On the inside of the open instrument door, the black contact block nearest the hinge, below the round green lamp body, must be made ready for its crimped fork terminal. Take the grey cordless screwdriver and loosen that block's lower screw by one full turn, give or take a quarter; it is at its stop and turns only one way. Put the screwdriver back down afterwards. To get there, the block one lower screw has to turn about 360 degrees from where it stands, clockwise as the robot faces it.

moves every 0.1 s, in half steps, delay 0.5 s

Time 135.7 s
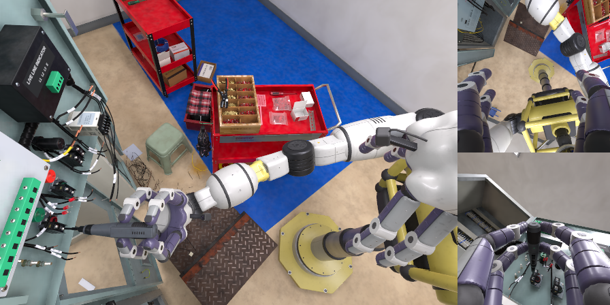C563 R460633270479409463502462593023t530476733i529525734m471524734r471475734e584708351 L584614283500600500537500593202t529617735i529383735m471383735r471617735e630568182

hold
R505498498
R512498498
R520498499
R526498500e503532551
R540498501e501542565 Le506498502
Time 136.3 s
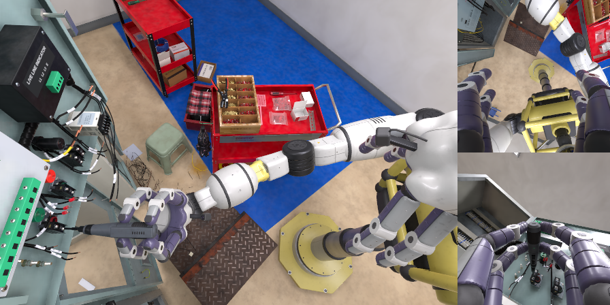C563 R460633270479409463502462593023t530476733i529525734m471525734r471475734e584708351 L584614283500600500537500593202t529617735i529383735m471383735r471617735e630568182

R553500509
R563500521509496506500
R566506534518496509500
R563508552526494515500
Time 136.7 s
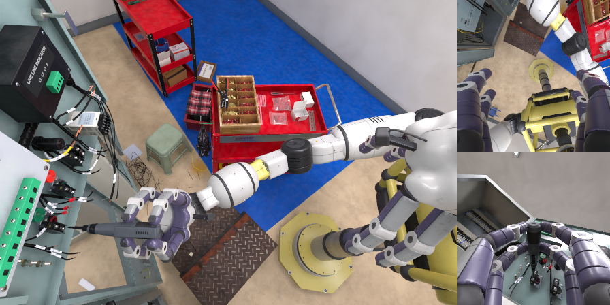C563 R463632270478409464502462593023t530476734i529525734m471525734r471475734e585712355 L584614283500600500537500593202t529617735i529383735m471383735r471617735e630568182

R562512560534492518500
R559514567537492520500
R553516571537492520500
R547518575537490521500
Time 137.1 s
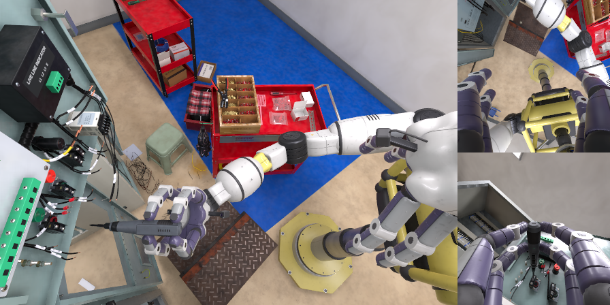C563 R475633272478411460502459591023t530476734i529525734m471525734r471475734e586723371 L584614283500600500537500593202t529617735i529383735m471383735r471617735e631568182

R544518578535490521500e521412619
R542520582536492519500e526412612
R541520586537492520500
R538522587538490518500
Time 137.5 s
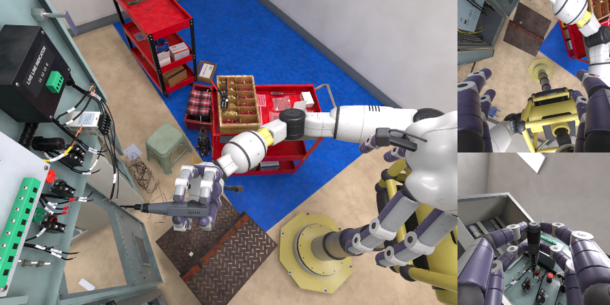C563 R489637284487421440504440580023t530476734i529525734m471525734r471475734e590724402 L584614283500600500537500593202t529617735i529383735m471383735r471617735e631568182

R534522585536492517500
R535522590536492517500
R535524590536492517500
R530524590534492516500
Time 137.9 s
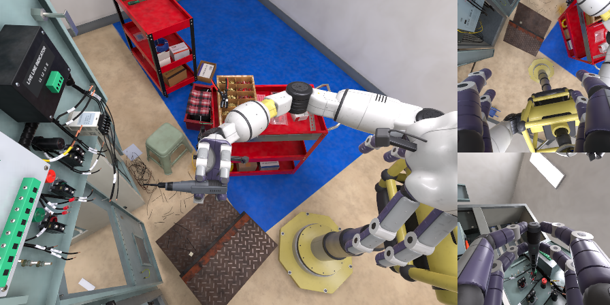C563 R499642300499437422508422562023t530476734i529525734m471525734r471475734e595709430 L584614283500600500537500593202t529617735i529383735m471383735r471617735e631568182

R528526591534492516500e527428539
R527526593536492517500
R529526592536492517500
R527530593537492515500
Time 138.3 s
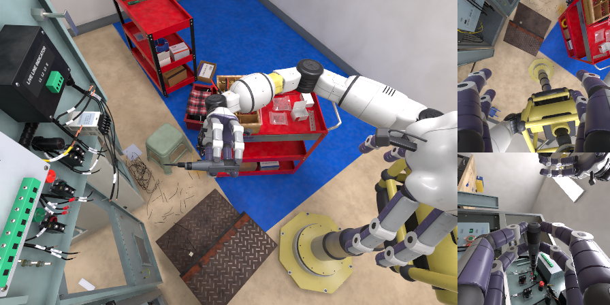C563 R508649319508460409515410541023t530476734i529525734m471525734r471475734e604694448 L584614283500600500537500593202t529617735i529383735m471383735r471617735e631568182

R524532594537492515500
R524530594534492516500
R525530592534492516500e521450513
R523532592535492514500e520450510
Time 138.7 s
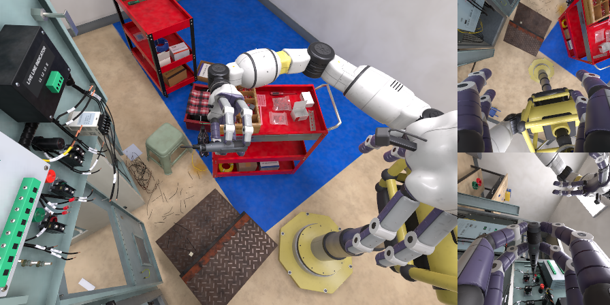C563 R514656336515482403522405521023t530476734i529525734m471525734r471475734e612680459 L584614283500600500537500593202t529617735i529383735m471383735r471617735e631567182

R523534592536492513500e519454508
R522536593535494514500
R522536595535494514500
R521534591533492514500
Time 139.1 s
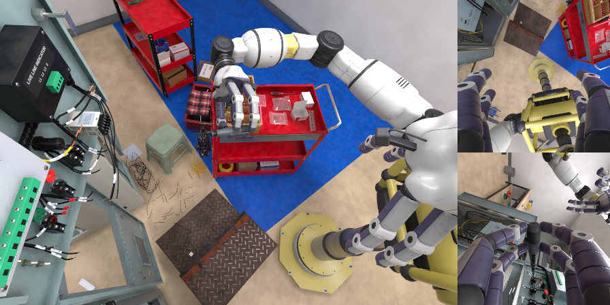C563 R522666359520512403534406495023t530476734i529525734m471525734r471475734e619670465 L584614283500600500537500593202t529617735i529383735m471383735r471617735e631567182

R519536590535494514500
R519540592536494513500
R521538591534494512500e523468512
R519540590533494514500e526470515
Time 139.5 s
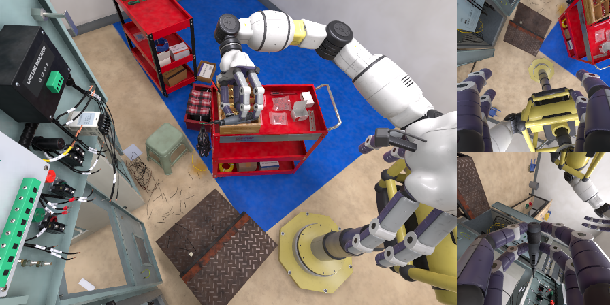C563 R527675379521537410544414474023t530476734i529525734m471525734r471475734e625662469 L584614283500600500537500593202t529617735i529383735m471383735r471617735e631568182

R519542590535494514500e532474517
R519544590535494514500
R518544589533496514500
R516546587534496512500
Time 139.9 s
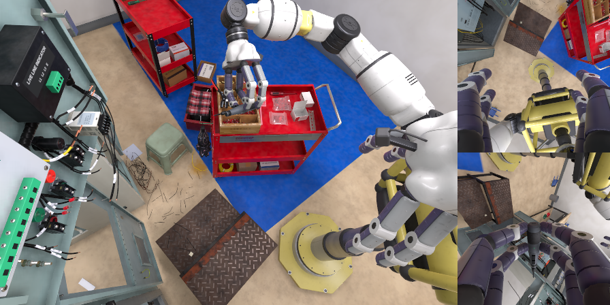C563 R532685399520560422553427457023t530476734i529525734m471525734r471475734e630657473 L584614283500600500537500593202t529617735i529383735m471383735r471617735e631568182

R517548585534496512500
R515550584533496514500
R515550584531496513500e540496523
R516554582531496513500e540498523
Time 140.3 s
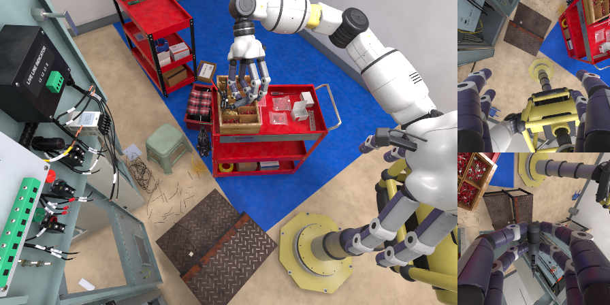C563 R537696419516578440562445444023t530476734i529525734m471525734r471475734e638653477 L584614283500600500537500593202t529617735i529383735m471383735r471617735e631568182

R515556580531496513500e544506524
R516560578531496513500e544512524
R515562575530496512500e544516524
R513566574525496512500e542520524
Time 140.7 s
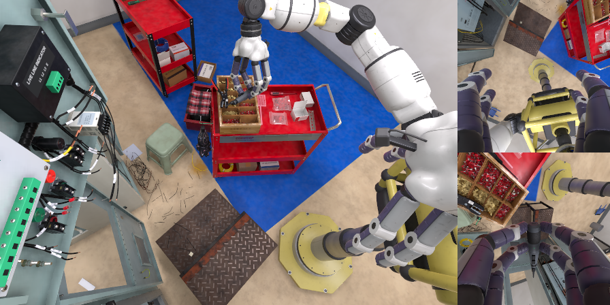C563 R540709438509591461568465436023t530476734i529525734m471525734r471475734e647652483 L584614283500600500537500593202t529617735i529383735m471383735r471617735e631568182

R512572572521498511500
R511578567513500505500
R509580562
R506576550
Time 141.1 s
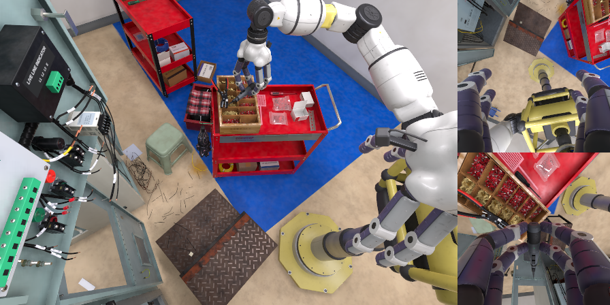C563 R543723456502598483573487433023t530476734i529525734m471525734r471475734e656654488 L584614283500600500537500593202t529617735i529383735m471383735r471617735e631568182

R505572536
R504560523501500503500e509514506
R503548514
R501534507
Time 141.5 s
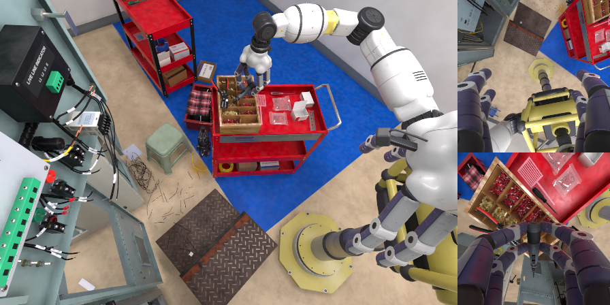C563 R546740472497600495575499433023t530476734i529525734m471525734r471475734e664660492 L584614283500600500537500593202t529617735i529383735m471383735r471617735e631568182

R499520502
R500508500
R500500500
hold
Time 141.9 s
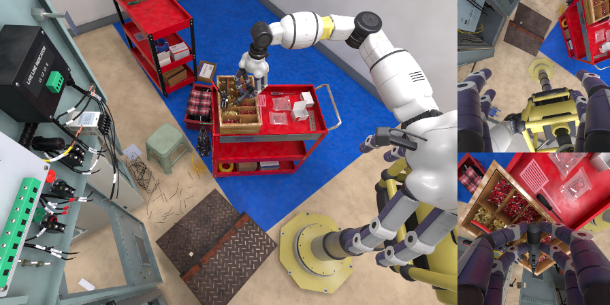C563 R547755479497600495575499434023t530476734i529525734m471525734r471475734e666665494 L584614284500600500537500593202t529617735i529383735m471383735r471617735e631568182

hold
hold
hold
R500498500
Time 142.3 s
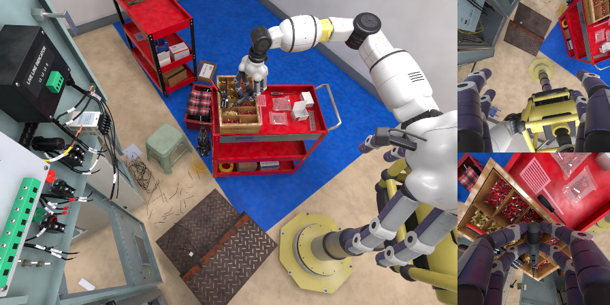C563 R547760479497600495575499433023t530476734i529525734m471525734r471475734e667667494 L584614283500600500537500593202t529617735i529383735m471383735r471617735e631568182

R499498502
hold
hold
hold
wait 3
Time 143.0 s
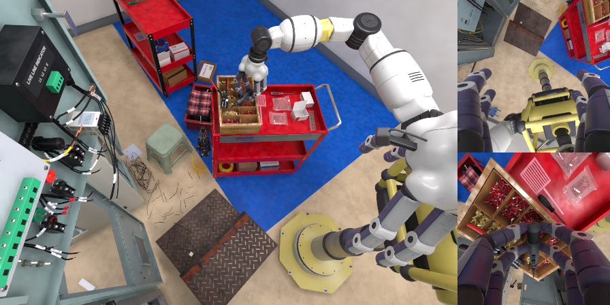C563 R547759480496600496575500433023t530476734i529525734m471525734r471475734e667667494 L584614283500600500537500593202t529617735i529383735m471383735r471617735e631568182

hold
hold
hold
hold
hold
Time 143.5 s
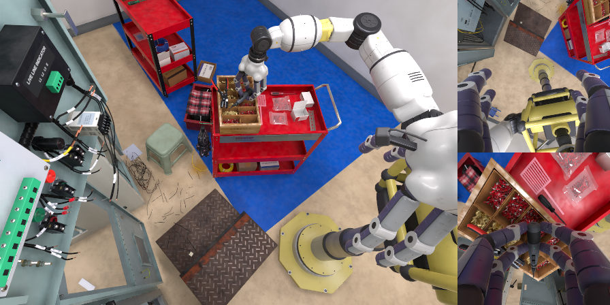C563 R547759480496600496575500433023t530476734i529525734m471525734r471475734e667667494 L584614284500600500537500593202t529617735i529383735m471383735r471617735e631568182

hold
hold
Ri500468486m500469487r500532486
hold
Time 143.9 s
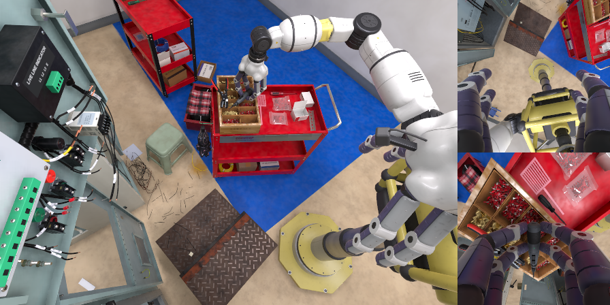C563 R547759480496600496575500433023t530476734i529525734m471525734r471475734e667667494 L584614283500600500537500593202t529617735i529383735m471383735r471617735e631568182

hold
hold
hold
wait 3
R500500500
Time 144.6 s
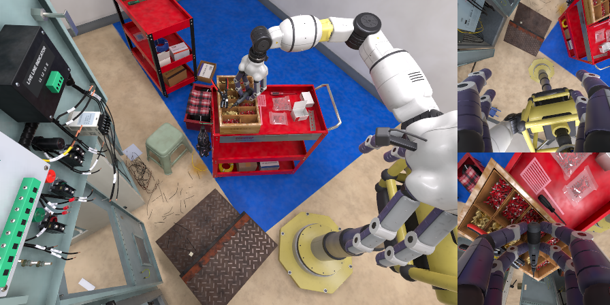C563 R547759480496600496575500433023t530476734i529525734m471525734r471475734e667667494 L584614283500600500537500593202t529617735i529383735m471383735r471617735e631568182

R500506500
R498512499
R498518499
R501520498
R501518498
R500512500
R500508500
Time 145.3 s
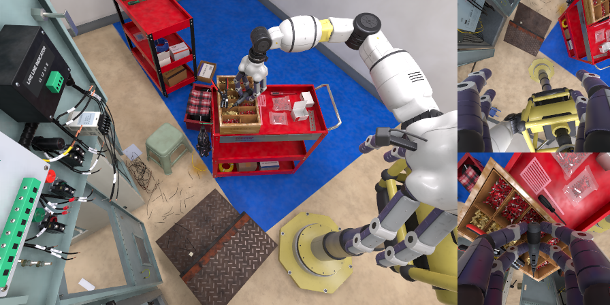C563 R547761480497600496575500433023t530476734i529525734m471525734r471475734e667667494 L584614283500600500537500593202t529617735i529383735m471383735r471617735e631568182

hold
R500500500
hold
hold
